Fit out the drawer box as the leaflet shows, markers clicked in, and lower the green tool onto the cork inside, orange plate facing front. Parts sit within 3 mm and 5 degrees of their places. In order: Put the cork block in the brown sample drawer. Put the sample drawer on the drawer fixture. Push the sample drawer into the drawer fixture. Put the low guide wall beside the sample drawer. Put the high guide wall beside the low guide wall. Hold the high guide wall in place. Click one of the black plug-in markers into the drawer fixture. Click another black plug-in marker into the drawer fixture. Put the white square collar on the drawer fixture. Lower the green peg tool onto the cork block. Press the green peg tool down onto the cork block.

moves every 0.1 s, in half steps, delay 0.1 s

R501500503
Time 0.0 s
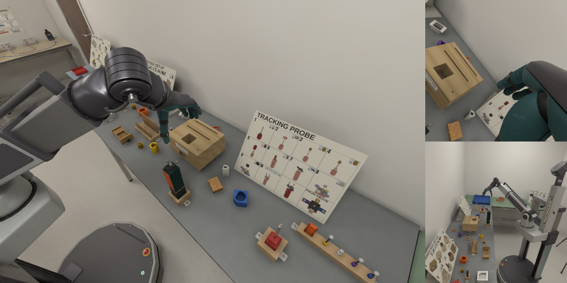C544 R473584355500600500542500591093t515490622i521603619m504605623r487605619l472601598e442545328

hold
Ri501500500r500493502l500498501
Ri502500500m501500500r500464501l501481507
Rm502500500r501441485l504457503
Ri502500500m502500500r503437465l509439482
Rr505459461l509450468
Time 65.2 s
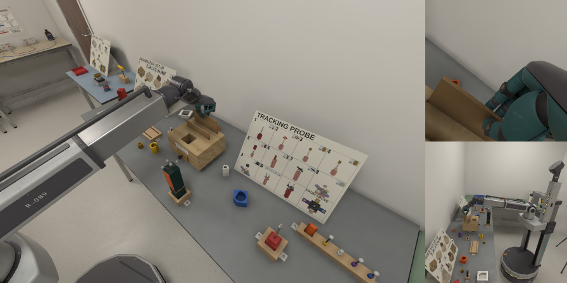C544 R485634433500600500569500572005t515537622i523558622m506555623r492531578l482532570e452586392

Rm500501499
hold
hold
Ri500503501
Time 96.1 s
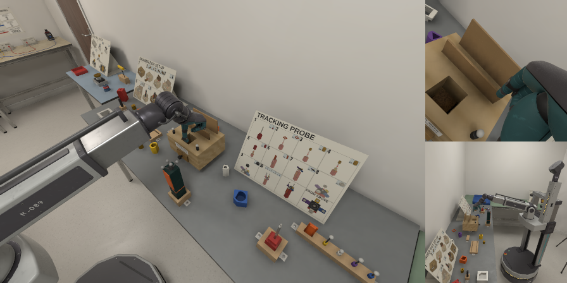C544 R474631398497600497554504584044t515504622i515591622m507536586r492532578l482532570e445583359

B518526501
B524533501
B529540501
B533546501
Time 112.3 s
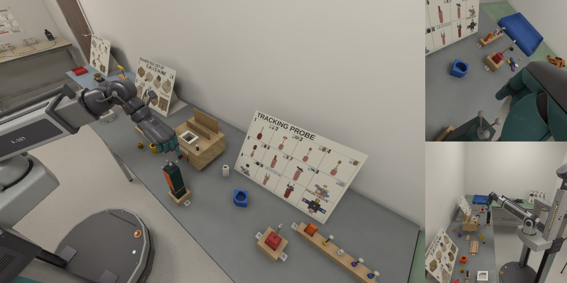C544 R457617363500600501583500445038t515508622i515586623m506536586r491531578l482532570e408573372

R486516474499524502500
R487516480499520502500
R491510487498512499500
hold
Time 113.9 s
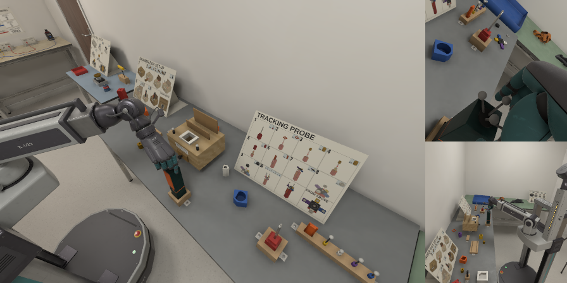C544 R455634358499600500572500430035t515510622i515584623m506536586r491531578l482532570e409587372

R501518503
hold
Rt500498500i500496500
Rt500502500i500492500
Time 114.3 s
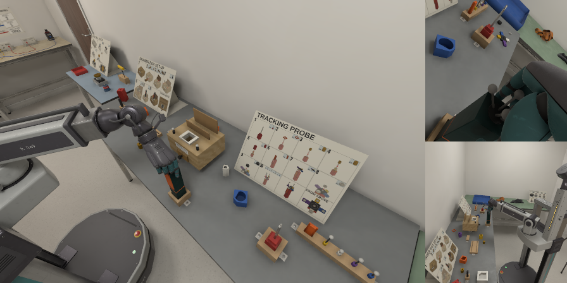C544 R455638359499600500572500430035t515510622i515584623m506536586r491531577l482532570e409590372

Rt500506500i500489500
Rt500510500i500489500
Rt500510500i500494500
Rt500508500i500502500
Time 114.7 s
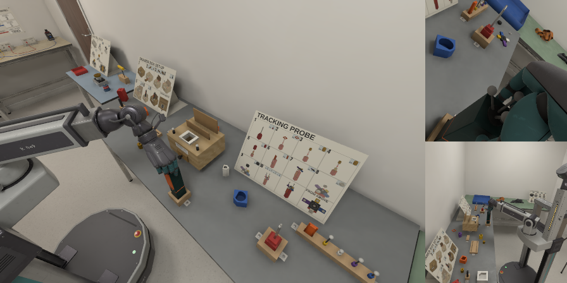C544 R456638359499600500572500430024t515516622i515574623m506536586r491531578l482532570e409590372

Rt501501500i501494500
Rt501509498i502483498m500499496r500499496l501500497
Rt502517495i503473494m500498496l502499496
Rt502520495m500498496r500499496
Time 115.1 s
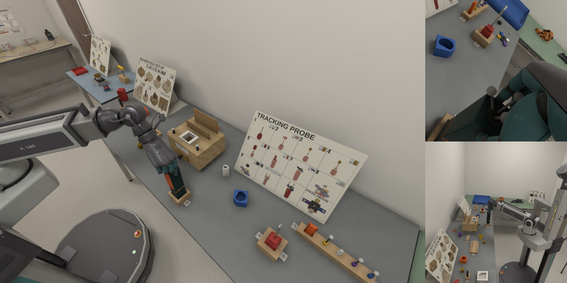C544 R455638359499600500572500430023t515516622i516572623m506536585r492531576l482532569e409590372

Rt502526493i503475494m500498496r500499496l502500496
Rt502527493m500498496r500499496l501499496
Rm501499496r500499496
Rm501499496r500499496l501499496
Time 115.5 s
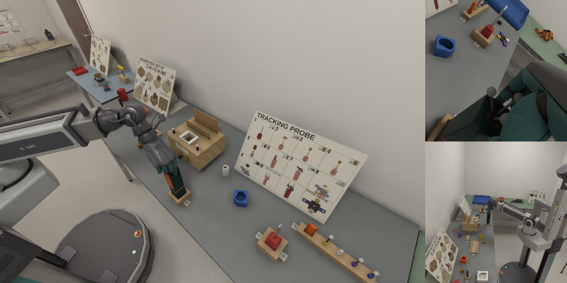C544 R456638359499600500572500430021t515517622i515571623m506534580r492529572l483531563e409590372

R499484502m500499496r500499496l501500496
R501464503m500499496r500499496
R501448510m500499496r500499496l500500498
R499440521m500499496r500500496l500500498
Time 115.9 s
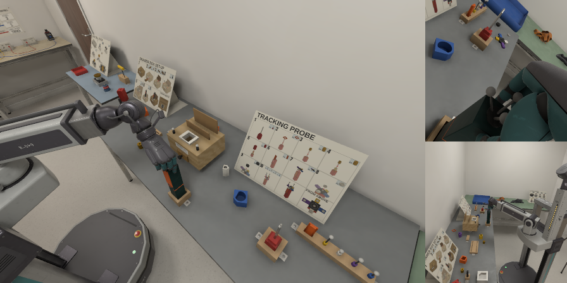C544 R456633359499600500572500430020t515517622i515571623m507533576r492528568l484530559e409587372

R500434540m500499496l500501498
R503432563
R504430576m500500497r500501497
R504430576
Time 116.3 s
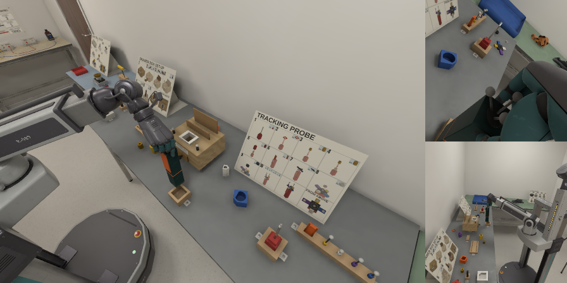C544 R456619369500600500572500430020t515517622i515571623m507532572r492528565l483531556e409576379

R507430575
R508430576
R512432579
R515438581
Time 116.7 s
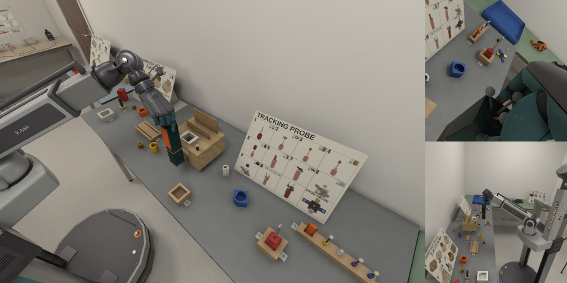C544 R457604384500600499572500430020t515517622i515571623m507532571r492529564l483531556e412564392

R520452584
R526468585499500502500
R527486581
R523500572
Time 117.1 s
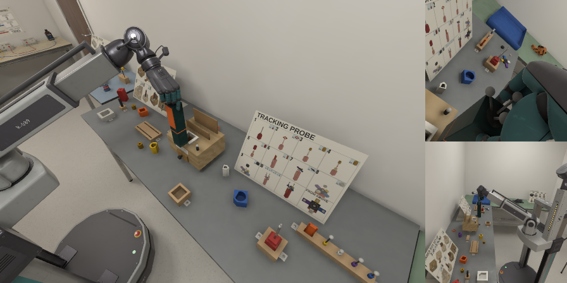C544 R462595402499600499572500430020t515517622i515571623m507532571r492529564l483531556e417554407

R520506558
R516508546
R510506530
hold
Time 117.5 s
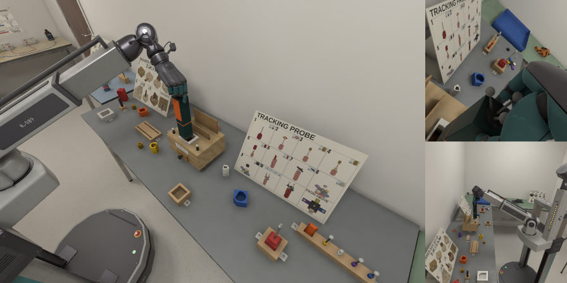C544 R465597413499600499572500430020t515517622i515571623m507532571r492529564l483531556e422554419

hold
hold
hold
hold
R500500500503500499500
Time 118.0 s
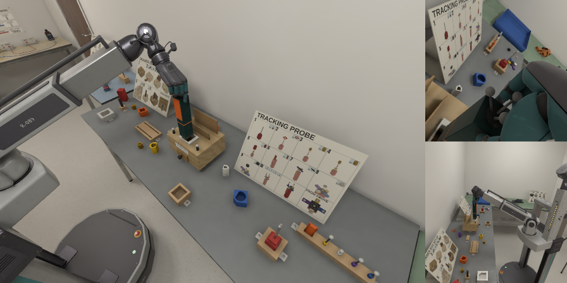C544 R466597414499600499572500430020t515517622i515571623m507532571r492529564l483531556e423555420

R500504500504500498500
R499508497505500496500
R500510496507500497500
R499510497506500499500
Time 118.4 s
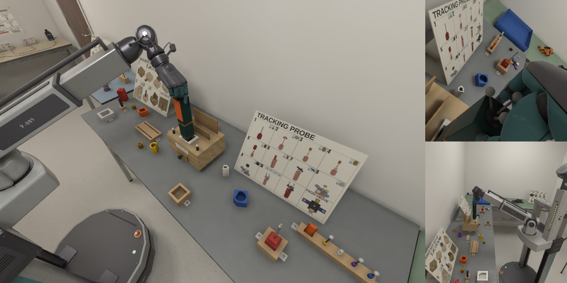C544 R466598413501600502572501430020t515517622i515571623m507532571r492529564l483531556e422556418

R500510500
R501510503
R501510503
R499510502
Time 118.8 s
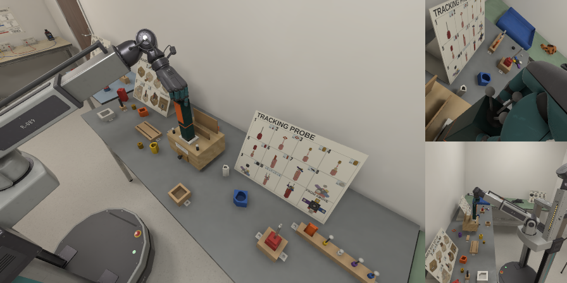C544 R466601413501600504572502430020t515517622i515571623m507532571r492529564l483531556e422558417

R499510502
R501506503
R501502503
hold
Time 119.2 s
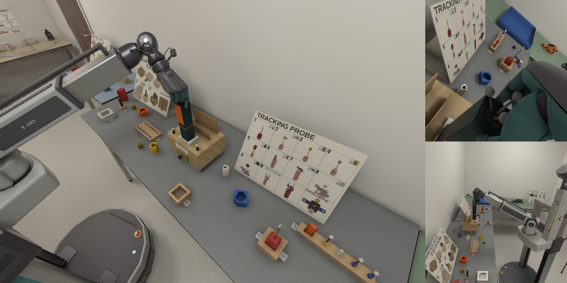C544 R466603413501600504572502430020t515517622i515571623m507532571r492529564l483531556e421559417

hold
R500514500501500498500
R500532500
R500544500
R502546501
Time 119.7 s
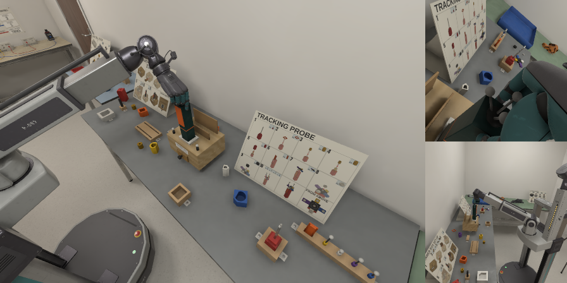C544 R466606413502600505572502430020t515517622i515571623m507532571r492529564l483531556e421563416

R501544503
R499538502
R499532502
R501524503
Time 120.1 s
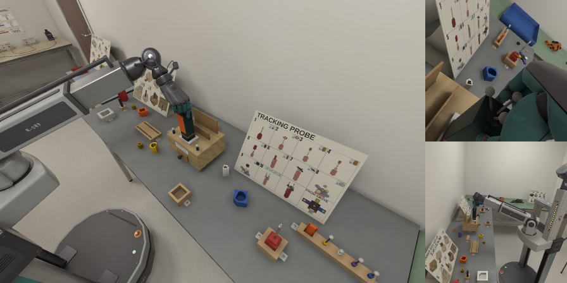C544 R466616413502600505572502430020t515517622i515571623m507532571r492529564l483531556e421571416

R501518503
R499512502
hold
hold
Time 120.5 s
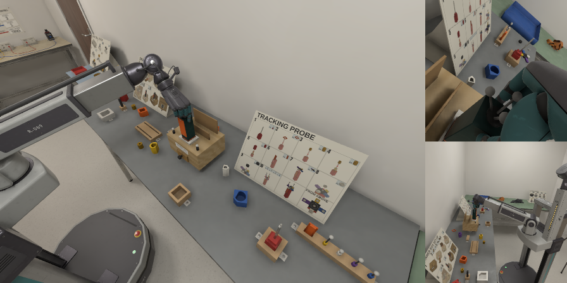C544 R466620413502600505572502430020t515517622i515571623m507532571r492529564l483531556e421574416

hold
R502502501t501513498i502487498r500500499
Rt499500500i500501500r500500499
R501502503t500499500r499500500
Rr499500500
Rt500499500i499500500r500501500
Ri500501500m500500501r500500501l500500501
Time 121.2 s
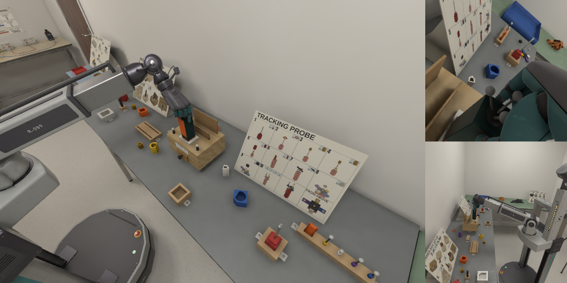C544 R466620413502600505572502430023t515515622i515573623m507532570r492529564l483531556e421575416

Rt500495500i500505500m500500502
Rt500492500i500511500m500502506r500500507l500500507
Rt500492500i500512500m500501506r500501507l500500505
Rt500496500m499503511r500501505l500500507
Rt500501500i500503500m499503510r499501503l500499506
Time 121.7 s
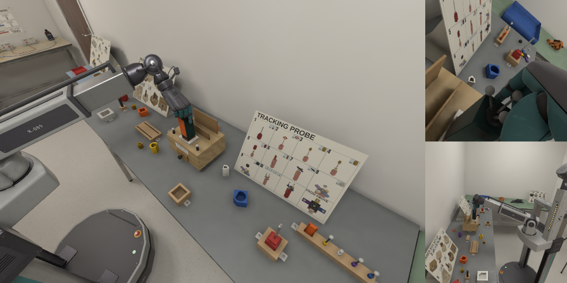C544 R466620413502600505572502430035t515508622i515583623m507533575r492529570l483531561e421575416

Rr499501506l500501508
Rm500501504r499500505
Rm500501502r500501503l500502504
R499486502m500501502r500501502
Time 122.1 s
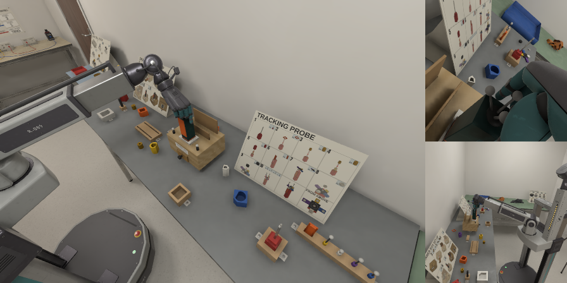C544 R466620413502600505572502430038t515509622i515586623m506536585r491530576l482531568e421575416

R499462502l500501502
R499440502
R497426501
R482430491
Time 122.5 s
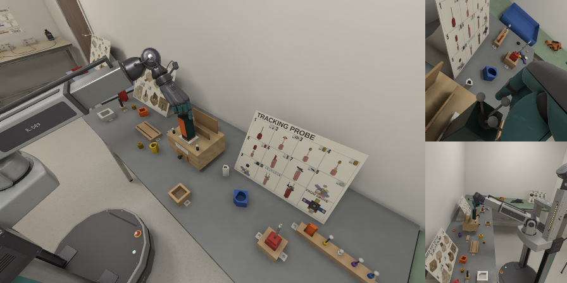C544 R466613413502600505572502430038t515509622i515586623m506537586r491531578l482532570e421568416

R459452474
R437474460
R421488452
R418492450
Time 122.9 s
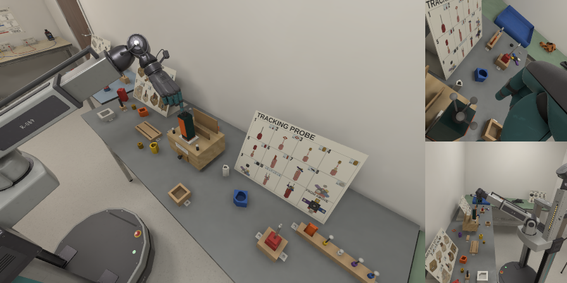C544 R458602407502600505572502430038t515509622i515586623m506537586r491532579l482532570e413559411

R426496453
R439496461
R453496470
R469498482
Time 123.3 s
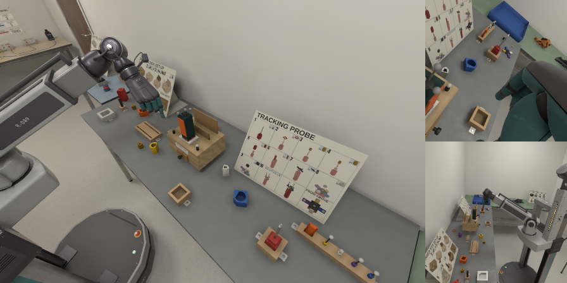C544 R442600397502600505572502430038t515509622i515586623m506537586r491532579l482532570e398559401

R485500493
hold
hold
hold
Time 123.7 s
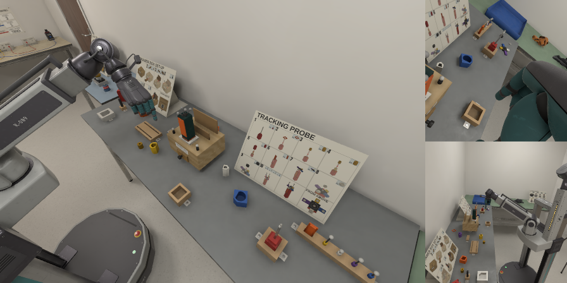C544 R438600394502600505572502430038t515509622i515586623m506537586r491532579l482532570e393559399

hold
hold
hold
hold
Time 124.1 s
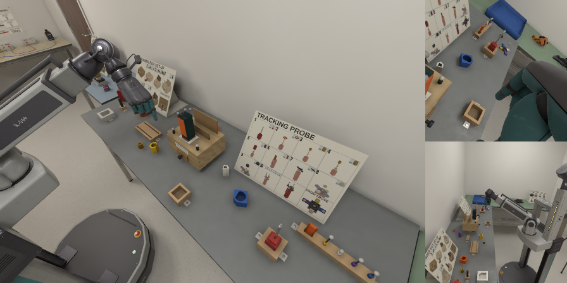C544 R438600394502600505572502430038t515509622i515586623m506537586r491532579l482532570e394559399

hold
hold
hold
hold
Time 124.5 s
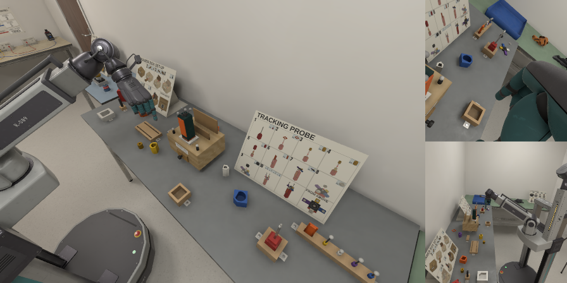C544 R438600394502600505572502430038t515509622i515586623m506537586r491532579l482532570e394559399

done
